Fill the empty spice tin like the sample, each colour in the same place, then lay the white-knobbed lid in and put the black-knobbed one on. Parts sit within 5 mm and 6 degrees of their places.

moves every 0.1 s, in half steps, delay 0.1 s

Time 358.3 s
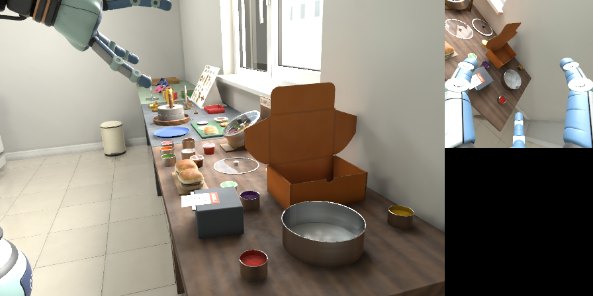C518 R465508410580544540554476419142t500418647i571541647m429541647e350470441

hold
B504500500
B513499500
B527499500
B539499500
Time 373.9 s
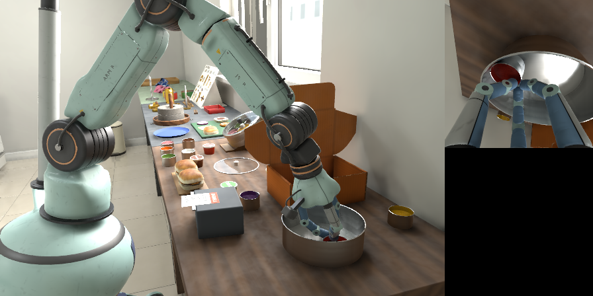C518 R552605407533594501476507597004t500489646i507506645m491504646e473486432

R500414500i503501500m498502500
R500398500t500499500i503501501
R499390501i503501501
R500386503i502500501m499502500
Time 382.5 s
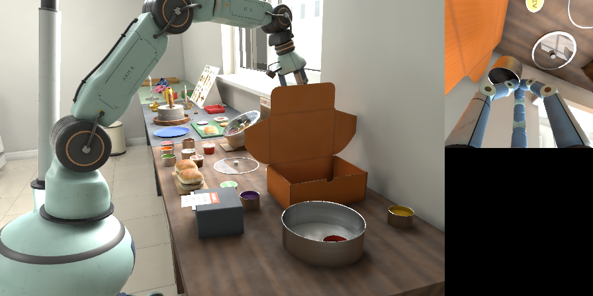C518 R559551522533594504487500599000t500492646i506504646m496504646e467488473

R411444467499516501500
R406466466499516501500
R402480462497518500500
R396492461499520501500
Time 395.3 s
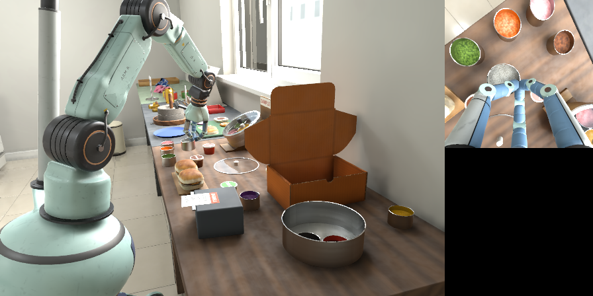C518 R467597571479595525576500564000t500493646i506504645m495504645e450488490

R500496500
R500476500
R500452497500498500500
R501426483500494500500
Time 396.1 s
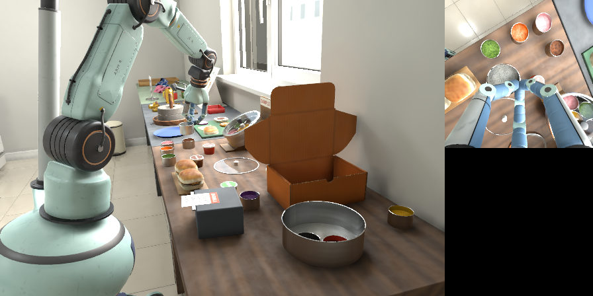C518 R468577561476594523569500572000t500493646i506504645m495504645e447480480

R508486394499466501500
R508498391497464500500
R508500391497464500500
R508502391497464500500
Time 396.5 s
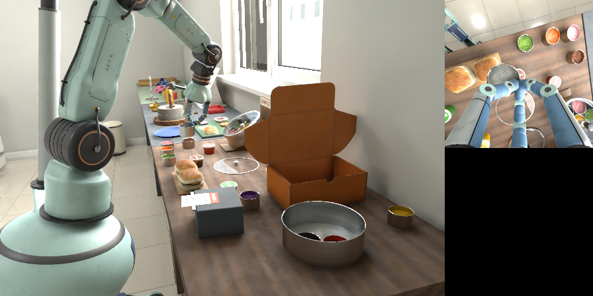C518 R470574538471594516549500587000t500493646i506504645m495504645e444473467

R509502393497466500500
R509502390497464500500
R508502391497464500500
R508502391497464500500
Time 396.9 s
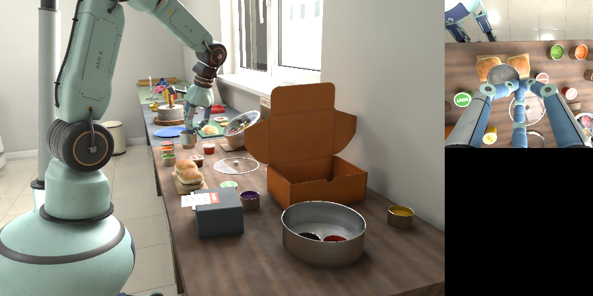C518 R471574515468595508525500597000t500493646i506504645m495504645e439470458

R508502391497466500500
R511502392497466500500
R512500390496464501500
R522500395496462501500i481486484
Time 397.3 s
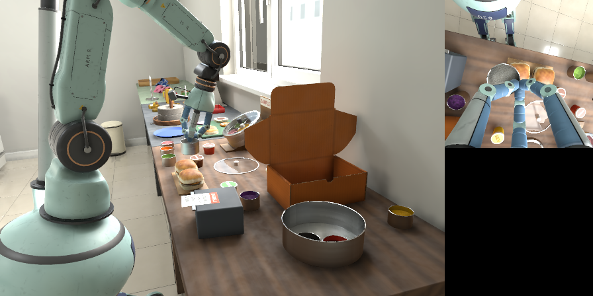C518 R473574491468595499500501600000t500493646i506504645m495504645e434467451

R531502397497462500500
R545502403497462500500
R559502410496462498500
R574502421496462498500
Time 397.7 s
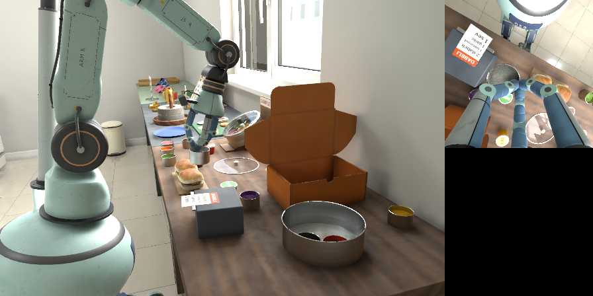C518 R481574470469594489472502596000t500493646i506503645m495504645e432467450

R584500428497462500500
R589500432497464500500
R592502435497464497500
R590502436497464497500
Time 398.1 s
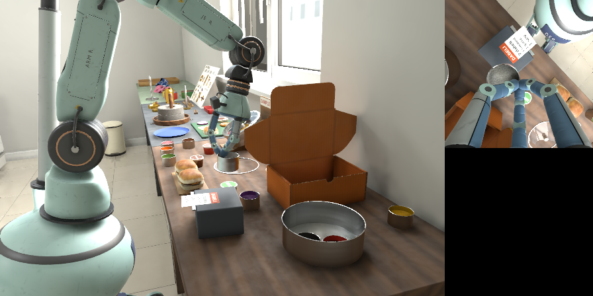C518 R499574454473594481448502585000t500493646i506503645m495504645e441469451

R589502437497464497500
R590502436499464499500
R589502437499466499500
R590502436497464497500
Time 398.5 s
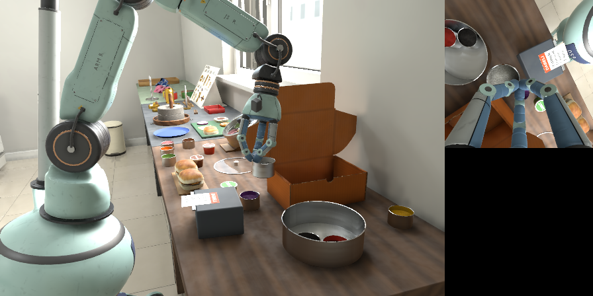C518 R518574441479594475428503569000t500493646i506503645m495504645e453473451

R592502435497464497500
R592502435499464499500
R589502437499464499500
R589508437499466496500
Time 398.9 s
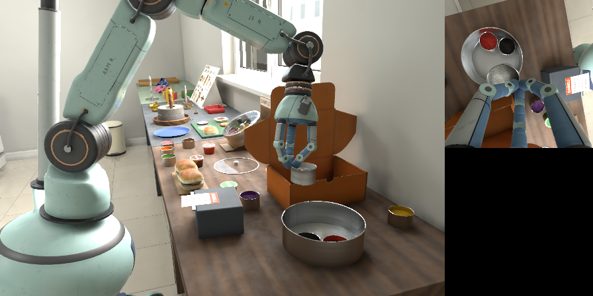C518 R538574427487594470413503548000t500493646i506503645m495504645e464479448

R587520438499466496500
R568548453499472499500
R550570466499480499500
R527568482499490499500
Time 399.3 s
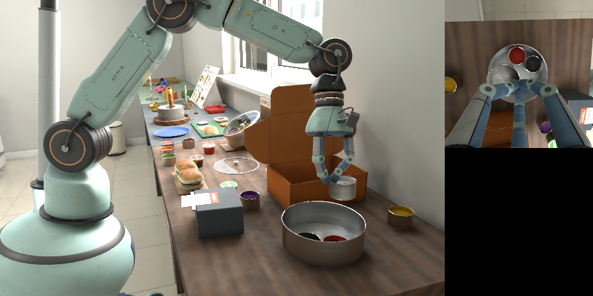C518 R554581415494594468404504528000t500493646i506503645m495504645e476487444

R510552494
R501528499
R500510500t499513493i488490491m514491490
Rt499512493m513491491
